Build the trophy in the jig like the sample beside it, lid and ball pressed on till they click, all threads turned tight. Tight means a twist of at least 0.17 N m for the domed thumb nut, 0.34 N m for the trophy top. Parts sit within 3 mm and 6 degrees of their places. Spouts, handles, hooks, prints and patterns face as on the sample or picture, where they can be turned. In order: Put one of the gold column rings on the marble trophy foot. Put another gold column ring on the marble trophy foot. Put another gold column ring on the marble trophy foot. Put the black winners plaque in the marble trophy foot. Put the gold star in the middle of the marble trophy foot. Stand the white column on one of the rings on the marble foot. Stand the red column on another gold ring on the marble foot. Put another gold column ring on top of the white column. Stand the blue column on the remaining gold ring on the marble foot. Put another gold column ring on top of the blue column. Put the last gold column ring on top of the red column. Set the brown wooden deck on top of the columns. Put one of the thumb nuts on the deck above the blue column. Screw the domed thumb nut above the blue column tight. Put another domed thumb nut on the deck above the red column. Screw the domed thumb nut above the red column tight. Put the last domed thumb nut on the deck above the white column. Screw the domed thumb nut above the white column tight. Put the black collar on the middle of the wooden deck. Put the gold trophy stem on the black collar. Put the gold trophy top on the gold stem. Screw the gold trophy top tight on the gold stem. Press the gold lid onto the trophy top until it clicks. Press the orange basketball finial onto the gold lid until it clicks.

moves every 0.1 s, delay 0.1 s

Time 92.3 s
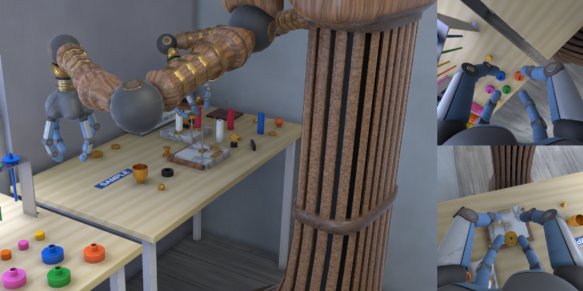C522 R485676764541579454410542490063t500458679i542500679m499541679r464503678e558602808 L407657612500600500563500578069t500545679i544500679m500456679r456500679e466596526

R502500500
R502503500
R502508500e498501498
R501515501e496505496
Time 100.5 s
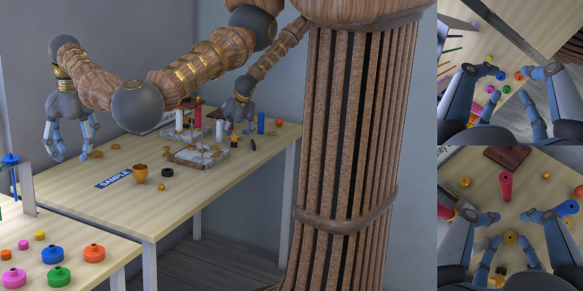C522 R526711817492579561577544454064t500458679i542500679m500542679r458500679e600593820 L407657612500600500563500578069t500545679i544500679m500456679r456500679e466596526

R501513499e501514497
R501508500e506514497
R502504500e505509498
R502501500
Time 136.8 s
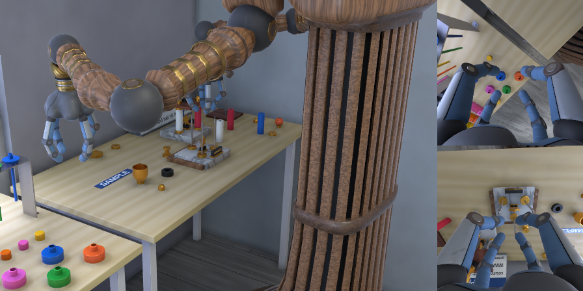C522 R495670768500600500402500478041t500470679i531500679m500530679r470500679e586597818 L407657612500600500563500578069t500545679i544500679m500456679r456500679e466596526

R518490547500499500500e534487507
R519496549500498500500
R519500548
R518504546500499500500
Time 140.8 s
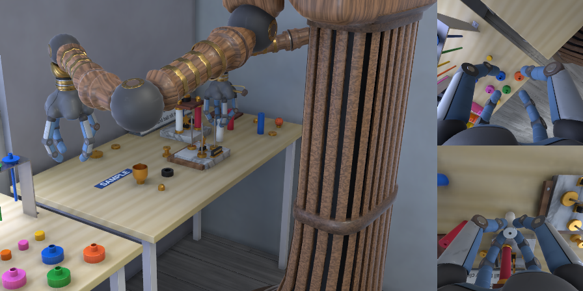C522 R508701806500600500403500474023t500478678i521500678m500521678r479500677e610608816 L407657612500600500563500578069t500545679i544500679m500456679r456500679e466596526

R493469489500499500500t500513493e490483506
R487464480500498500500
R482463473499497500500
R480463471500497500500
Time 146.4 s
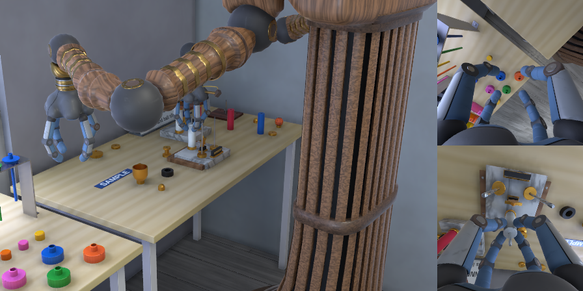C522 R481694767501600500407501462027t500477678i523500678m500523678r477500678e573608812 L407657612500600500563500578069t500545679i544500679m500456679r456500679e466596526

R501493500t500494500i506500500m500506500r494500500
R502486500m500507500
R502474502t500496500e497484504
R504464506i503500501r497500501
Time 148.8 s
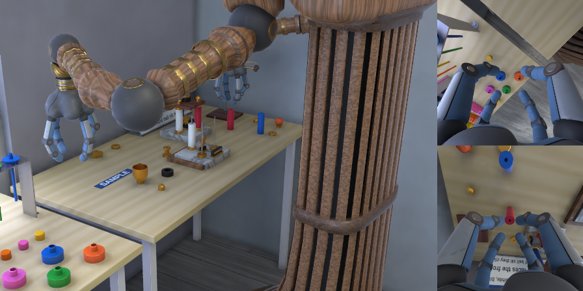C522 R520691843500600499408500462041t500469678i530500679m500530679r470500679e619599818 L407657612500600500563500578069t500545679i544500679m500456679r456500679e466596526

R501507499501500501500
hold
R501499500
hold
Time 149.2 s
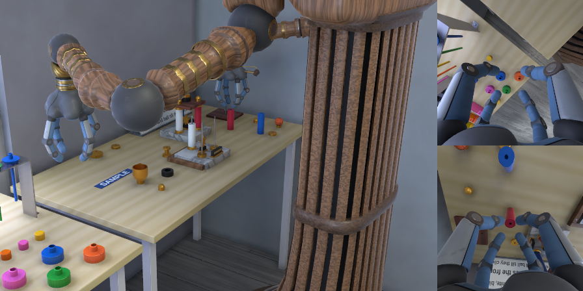C522 R520693843500600500408500462041t500469678i530500679m500530679r470500679e619600818 L407657612500600500563500578069t500545679i544500679m500456679r456500679e466596526

hold
hold
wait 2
R501505499
R501512499
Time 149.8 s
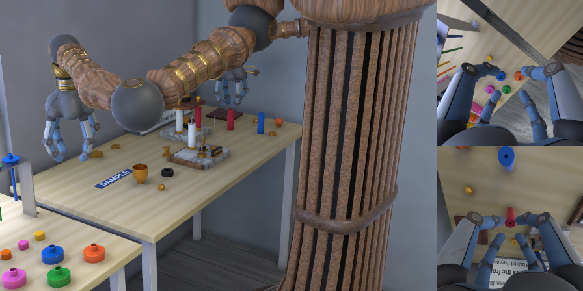C522 R520693843500600500408500462041t500469678i530500679m500530679r470500679e619600818 L407657612500600500563500578069t500545679i544500679m500456679r456500679e466596526

R501518499
R501520500
R501517500
R501511499
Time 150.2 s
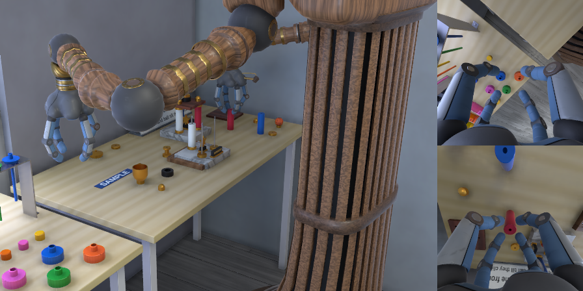C522 R520702843500600500408500462041t500469678i530500679m500530679r470500679e618605816 L407657612500600500563500578069t500545679i544500679m500456679r456500679e466596526

R501505499
hold
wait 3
Rt500505500i495500500m500495500r505500500
Rt500510500m500490500
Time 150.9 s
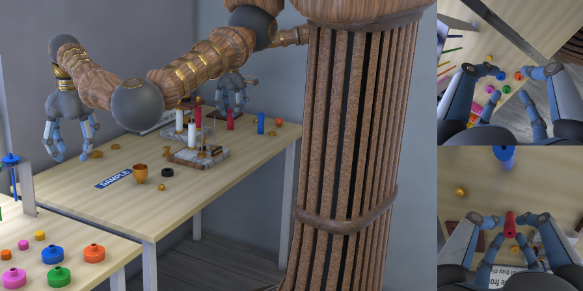C522 R520703843500600500408500462041t500470678i530500679m500530679r470500679e618606816 L407657612500600500563500578069t500545679i544500679m500456679r456500679e466596526

Rt500506500i495500500m500495500r505500500
Rt500504500i494500500m500495500r505500500
Rt500502500i495500500m500497500r505500500
Rt500504498i494500497m500493497r506500497
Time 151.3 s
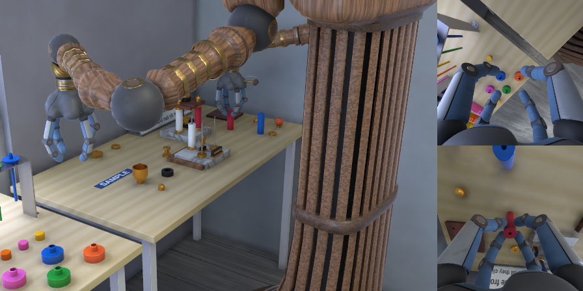C522 R520703843500600500408500462027t500477679i524500679m500524679r476500679e618606816 L407657612500600500563500578069t500545679i544500679m500456679r456500679e466596526

Rt500509495i488500492m500485492r513500492
Rt500513492i483500489m500480488r518500489
R501496500t500510494i487500492m500484491r514500492e497495502
R501490500t500508496i490500495m499487493r510500494
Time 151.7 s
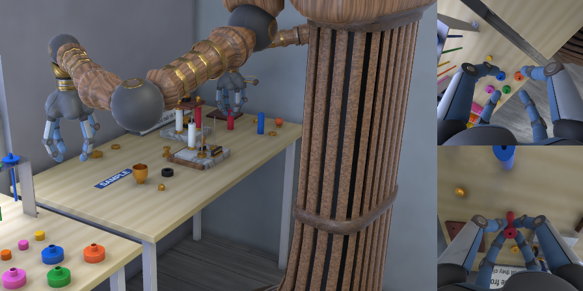C522 R520703843500600500408500462023t500479678i521500677m500521678r478500678e618605816 L407657612500600500563500578069t500545679i544500679m500456679r456500679e466596526

R501479498
R500467495
R497459489500499500500
R494458479t500510495i488501494m500486492r513500494e499478506
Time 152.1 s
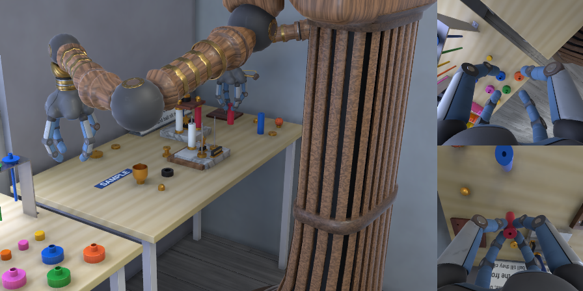C522 R520692842500600500408500462023t500478678i521499677m500521678r478500677e620599818 L407657612500600500563500578069t500545679i544500679m500456679r456500679e466595526

R491464468500498499500t500511494i487501493m500484491r515500493
R488472459500497500500t500513493i485500492m500482490r517500491
R486479454499496500500
R486483453499496500500e485494503
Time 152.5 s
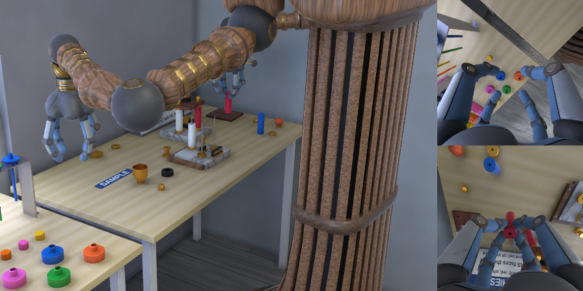C522 R515678827500600501409500459023t500479678i521499677m500521678r478500677e618593819 L407657612500600500563500578069t500545679i544500679m500456679r456500679e466596526

R487484453499497500500e483493503
R487484452499497500500e482495503
R486484452499496500500
R486484452499496500500
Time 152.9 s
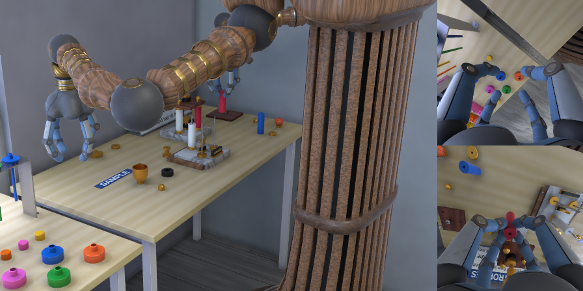C522 R509671806500600501411500454023t500479678i521499677m500521678r478500677e611591821 L407657612500600500563500578069t500545679i544500679m500456679r456500679e466596526

R486484453499497500500
R487485453499497500500e471495501
R487485453500496500500
R487484452500496500500
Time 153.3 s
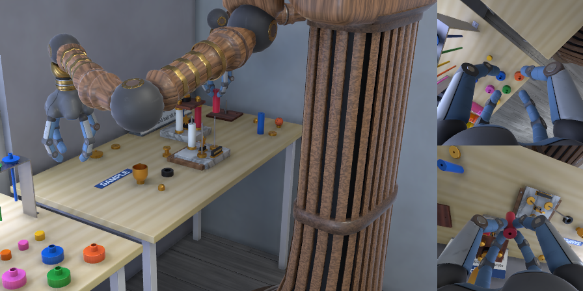C522 R503665788500600500413500450023t500479678i521499677m500521678r478500677e602590821 L407657612500600500563500578069t500545679i544500679m500456679r456500679e466596526

R486484452499497500500
R486484453499497500500e461496496
R487486454499496500500e459494494
R488488455499496500500
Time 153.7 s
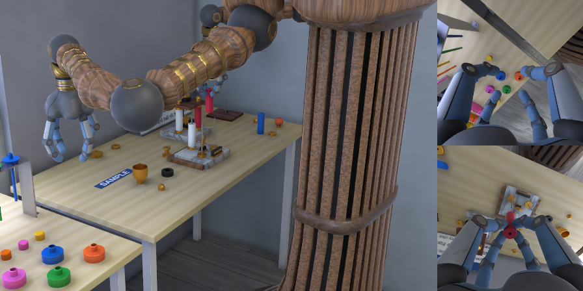C522 R496657764500600501417500445023t500479678i521499677m500521678r478500677e582587819 L407657612500600500563500578069t500545679i544500679m500456679r456500679e466595526

R490493461499497500500
R492501470500498500500
R496508482
R499512493
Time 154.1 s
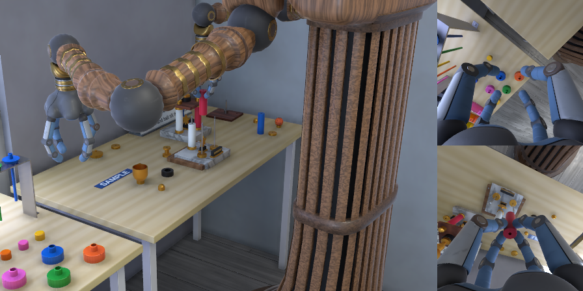C522 R491656749500600501419501442023t500479678i521499677m500521678r478500677e570588816 L407657612500600500563500578069t500545679i544500679m500456679r456500679e466595526

R502510499499499501500t500509495i492500496m500487493r510500495
hold
R502500500
Rm499487493
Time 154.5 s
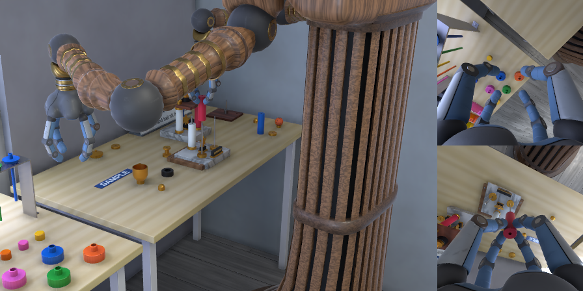C522 R491660748500600500419500441023t500479678i522499677m501521678r478500677e571590816 L407657612500600500563500578069t500545679i544500679m500456679r456500679e466595526

hold
hold
hold
hold
hold
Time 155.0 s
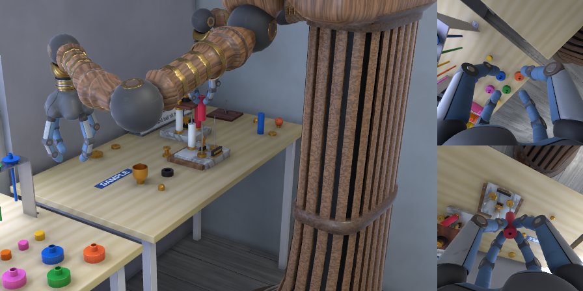C522 R491660748500600500419500441023t500479678i522499677m500522678r478500677e571590816 L407657612500600500563500578069t500545679i544500679m500456679r456500679e466595526

hold
R501502500
R502504501
R502505501
R502504501
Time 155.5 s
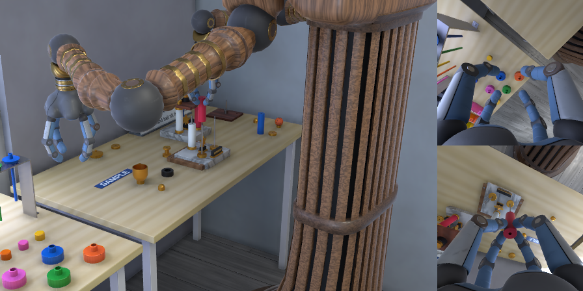C522 R491661748500600500419500441023t500479678i522499677m500522678r478500677e571591816 L407657612500600500563500578069t500545679i544500679m500456679r456500679e466595526

R502504500
R502505500e496499498
R501505500
hold
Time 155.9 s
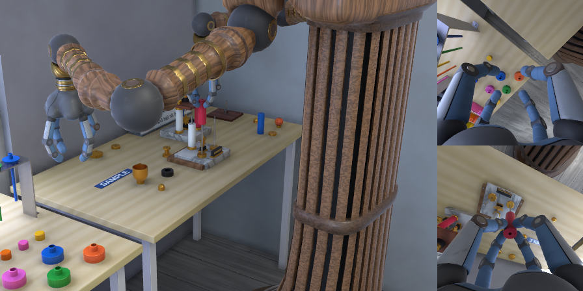C522 R491664748500600500419500441023t500479678i522499677m500522678r478500677e571592816 L407657612500600500563500578069t500545679i544500679m500456679r456500679e466596526

hold
hold
hold
R502503500
R502508500
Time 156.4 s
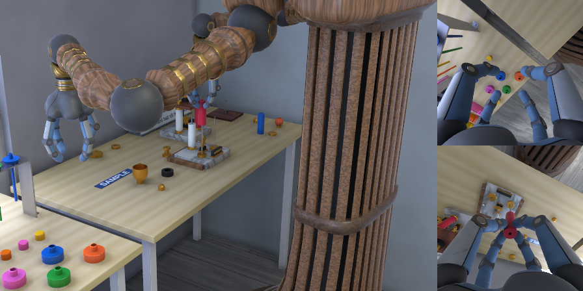C522 R492664748500600500419500441023t500479678i522499677m500522678r478500677e571592816 L407657612500600500563500578069t500545679i544500679m500456679r456500679e466596526

R501514500
R501520500
R502528500t500510495i493500497r509500495
R502534501i492500496m499485492r510500494
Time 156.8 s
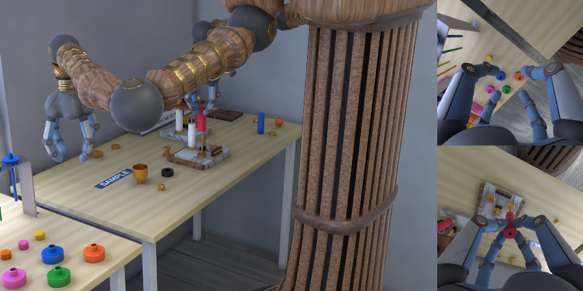C522 R491674748500600500419500441023t500479678i522499677m500522678r478500677e572598815 L407657612500600500563500578069t500545679i544500679m500456679r456500679e466596526

R502537500t500512494i489500495m499483491r512500494e499516495
R501536500t500513493i487500494m499482490r514500493e498514495
R501529500t500514492i486500493m499481489r515500492e499514495
R502521500e501513496
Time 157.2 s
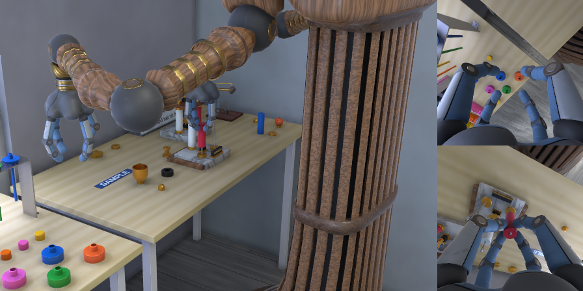C522 R491689748500600500419500441023t500479678i521500678m500521678r478500677e572604813 L407657612500600500563500578069t500545679i544500679m500456679r456500679e466596526

R502514500
R502509500t500512494i490499495m500483491r512500494
R501504500t500510495i493499497m500486493r509500496
hold
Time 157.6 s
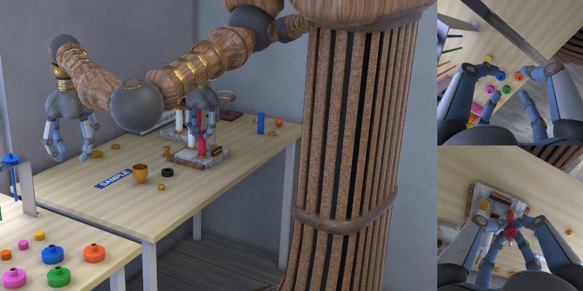C522 R492694748500600500419500441023t500479678i521499678m500522678r478500677e573607812 L407657612500600500563500578069t500545679i544500679m500456679r456500679e466596526

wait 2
R502500501t500505497i496500498m500493496r505500497
R502501501t500501500i499500500m500499500r501500500
R501500500t500499500i501500500m500501500r499500500
Rt500498500i502500500m500501500r498500500
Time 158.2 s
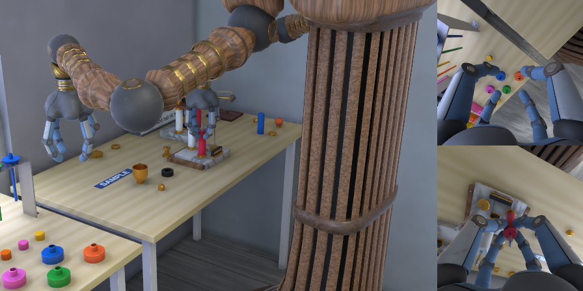C522 R492694748500600500419500441026t500478678i522500678m500523678r477500678e573607812 L407657612500600500563500578069t500545679i544500679m500456679r456500679e466596526

R501500500t500498500i502500500m500502500r498500500
R501498500t500497500i503500500m500503500r497500500
R502492500t500492500i507500500m500508500r493500500
R502484500i507500500
R502471500t500495501i506500501r495500501
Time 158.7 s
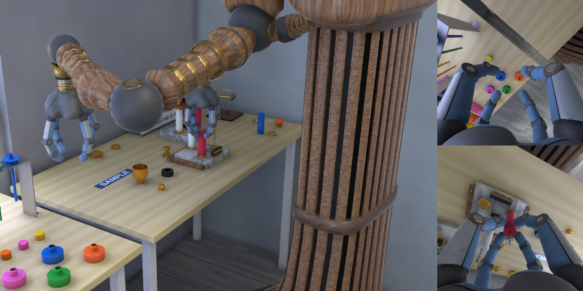C522 R492690748500600500419500441040t500470678i529500678m500530678r471500678e573606813 L407657612500600500563500578069t500545679i544500679m500456679r456500679e466596526

R503460502
R509456509500501500500e505474508
R517459518
R528470528500501499500
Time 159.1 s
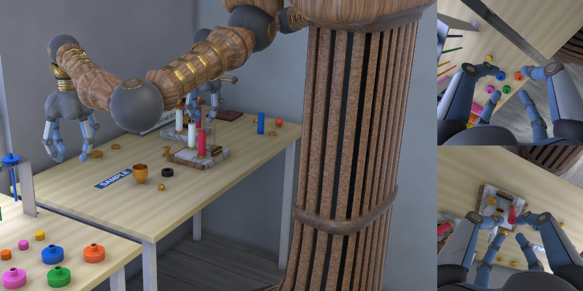C522 R495673752499600501419500442044t500468679i532500679m500532678r468500679e577596817 L407657612500600500563500578069t500545679i544500679m500456679r456500679e466596526

R535483535500501499500
R538493540500502500500e554490509
R539499540e556491506
R539500540500501499500e554493502
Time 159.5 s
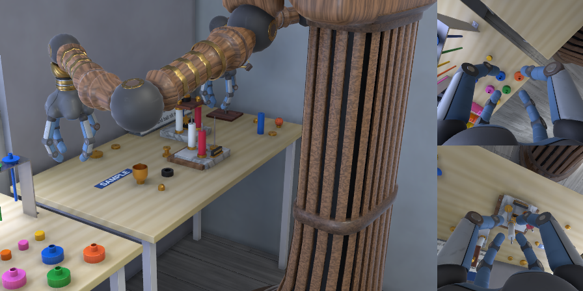C522 R510668768499600501418500443044t500468679i532500679m500532678r468500679e601591821 L407657612500600500563500578069t500545679i544500679m500456679r456500679e466596526

R538500540500502499500e554493499
R538500540e552492496
R539500539500502500500e551491493
R539499539e550489491
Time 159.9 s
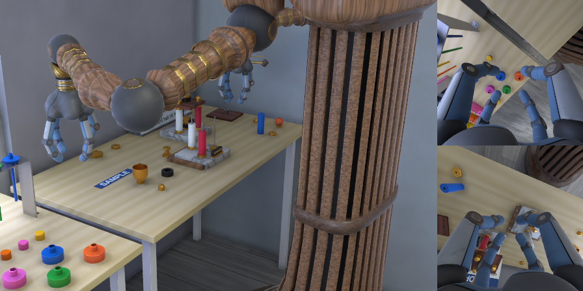C522 R525668784500600500417500445044t500468679i532500679m500532678r468500679e619589820 L407657612500600500563500578069t500545679i544500679m500456679r456500679e466596526

R538499540500502500500
R538499540
R538499540500502499500
R538500540
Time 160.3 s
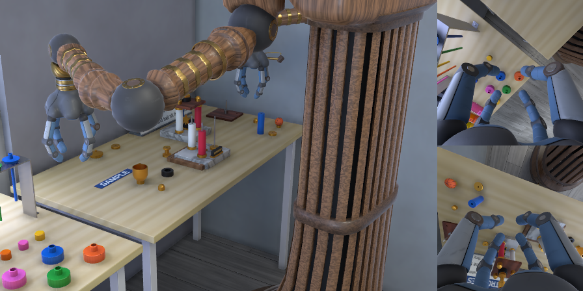C522 R543668804500600499415500447044t500468679i532500679m500532678r468500679e646584813 L407657612500600500563500578069t500545679i544500679m500456679r456500679e466596526

R538501539501502500500e533490485
R537503538
R535506537
R530516531500501500500
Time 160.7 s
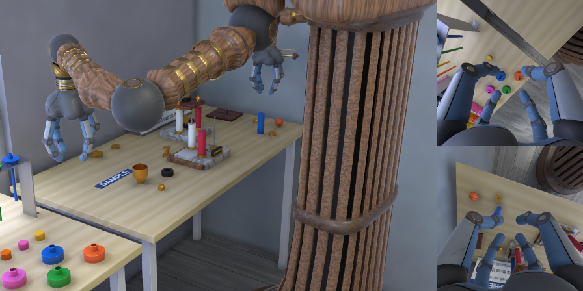C522 R559670821500600500414499449044t500468679i532500679m500532678r468500679e661582806 L407657612500600500563500578069t500545679i544500679m500456679r456500679e466596526

R523526524500502499500
R515533514
R507535506e499517498
R502536501e495517500
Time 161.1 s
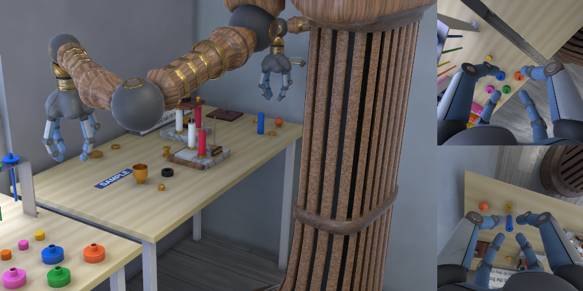C522 R566681828500600499413500450044t500468679i532500679m500532678r468500679e664587804 L407657612500600500563500578069t500545679i544500679m500456679r456500679e466596526

R501536499
R501535499
R500535499
R500535499501500501500
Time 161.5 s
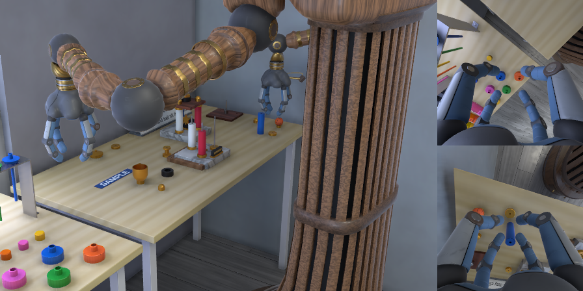C522 R566699828500600499413500450044t500468679i532500679m500532678r468500679e662598803 L407657612500600500563500578069t500545679i544500679m500456679r456500679e466596526

R501534499
R501526500
R501517500e494507501
R500508499
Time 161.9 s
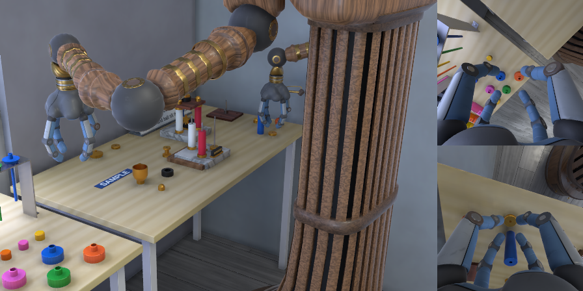C522 R566711828500600500413500450044t500468679i532500679m500532678r468500679e660604801 L407657612500600500563500578069t500545679i544500679m500456679r456500679e466596526

R501502499
hold
hold
hold
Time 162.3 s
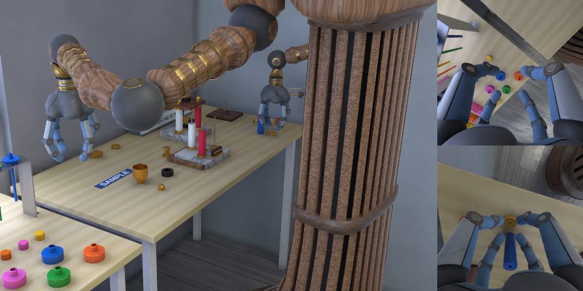C522 R566712828500600500413500450044t500468679i532500679m500532678r468500679e660604802 L407657612500600500563500578069t500545679i544500679m500456679r456500679e466596526

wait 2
R500504500
R500509500
R500513500
R500515500
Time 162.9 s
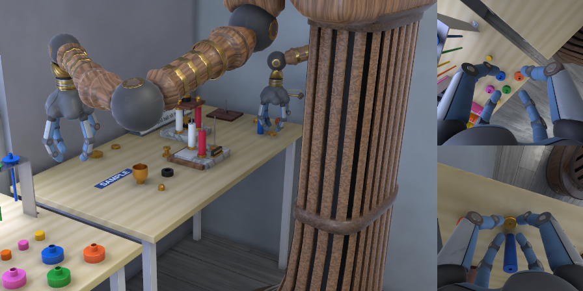C522 R566715828500600500413500450044t500468679i532500679m500532678r468500679e659607801 L407657612500600500563500578069t500545679i544500679m500456679r456500679e466596526

R500514500
R500509499
R500504499
Rt500499500
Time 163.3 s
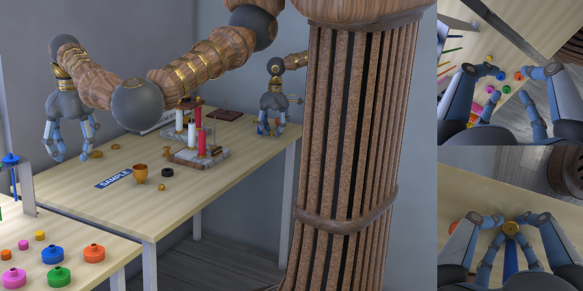C522 R565720829500600500413500450044t500468679i532500679m500532678r468500679e658609801 L407657612500600500563500578069t500545679i544500679m500456679r456500679e466595526

hold
Ri501501500
R501501500t500503500i498501500m500498500r502500500
Rt500505500i496501500m500496500r504500500
Rr505500500
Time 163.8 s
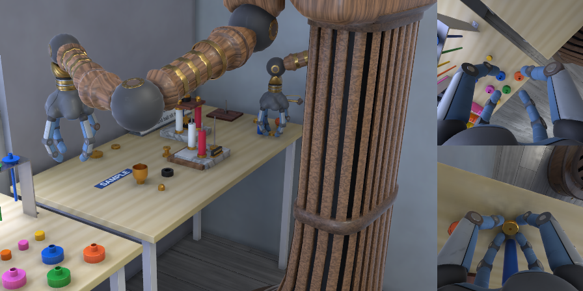C522 R565720829500600500413500450040t500470679i530500679m500530678r470500679e658609801 L407657612500600500563500578069t500545679i544500679m500456679r456500679e466596526

Rt500505500i495500500m500496500r505500500
Rt500504500i495500500m500496500r504500500
Rt500501499i498500499m500499499r502500499
Rt500503498i495500497m500495497r506500497
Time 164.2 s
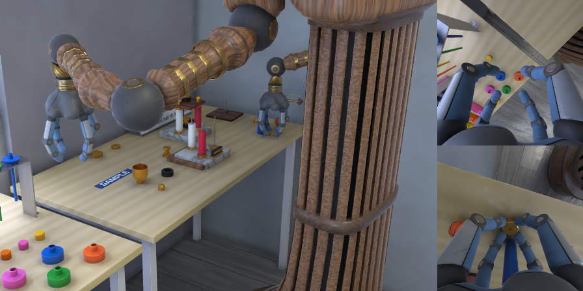C522 R565720829500600500413500450034t500474679i527500679m500527679r474500679e658609801 L407657612500600500563500578069t500545679i544500679m500456679r456500679e466596526

Rt500506496i491500495m500490495r510500495
R501500499t500507497i490500495r510500495
R501494499
R501486499
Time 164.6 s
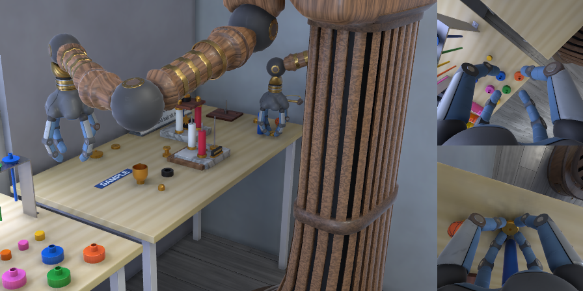C522 R565719828500600500413500450031t500475678i526500678m500526678r475500678e658609801 L407657612500600500563500578069t500545679i544500679m500456679r456500679e466596526

R501472500
R500460499
R499452498e506472506
R496450496
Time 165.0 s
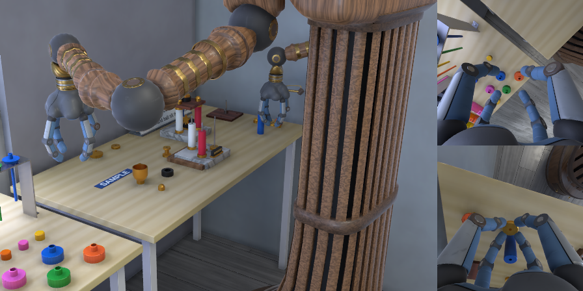C522 R565703828500600501413500450031t500475678i526500678m500526678r475500678e661600802 L407657612500600500563500578069t500545679i544500679m500456679r456500679e466596526

R487453490
R476460483499499500500
R467471476499498500500
R461481472500498499500e467496519
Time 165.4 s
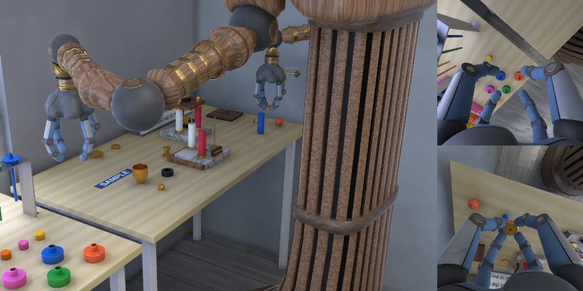C522 R556686821500600500414500449031t500475678i526500678m500526678r475500678e657593807 L407657612500600500563500578069t500545679i544500679m500456679r456500679e466596526

R459487470e462500519
R458489470500498500500e460503517
R458491469e459503516
R459491469499498501500
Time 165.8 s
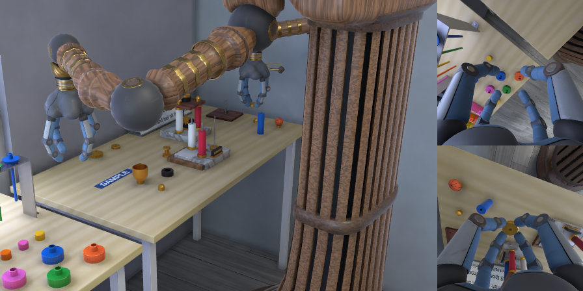C522 R537681808501600501415501447031t500475678i526500678m500526678r475500678e640593814 L407657612500600500563500578069t500545679i544500679m500456679r456500679e466596526

R459490470
R459490470500498500500
R459490470500498500500
R459490469e450500507
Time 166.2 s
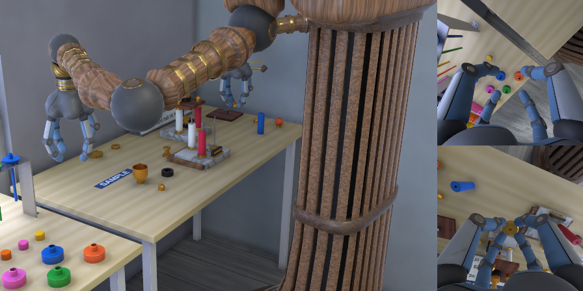C522 R519677795501600501416501445031t500475678i526500678m500526678r475500678e619595819 L407657612500600500563500578069t500545679i544500679m500456679r456500679e466596526

R459490469499499501500
R459490470500498501500
R459491470500498501500
R460491471500498501500e449499497
